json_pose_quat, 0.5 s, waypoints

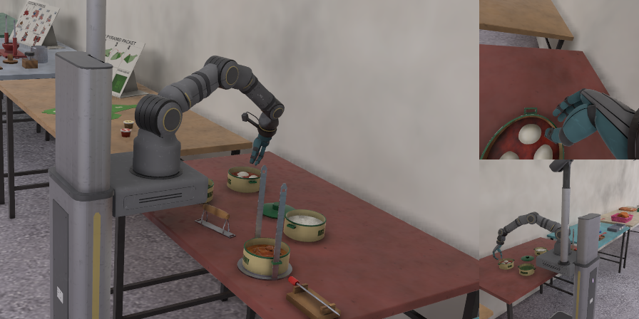R 547 221 841, -43 -3 -90, 72 59 -36, 23, tips 12 22 105, 18 57 105, 3 57 105. Base. Camera -792 -1644 1589, 54 78 -31, 84 -54 8
{"arm": {"position": [0.547, 0.221, 0.841], "rotation": [0.187, -0.438, -0.872, 0.113], "gripper": 0.023, "thumb": [0.012, 0.022, 0.105], "index": [0.018, 0.057, 0.105], "middle": [0.003, 0.057, 0.105]}, "base": [0.000, 0.000, 0.000]}

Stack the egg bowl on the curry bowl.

{"arm": {"position": [0.548, 0.221, 0.810], "rotation": [0.187, -0.437, -0.872, 0.113], "thumb": [0.012, 0.021, 0.104], "index": [0.017, 0.057, 0.106]}}
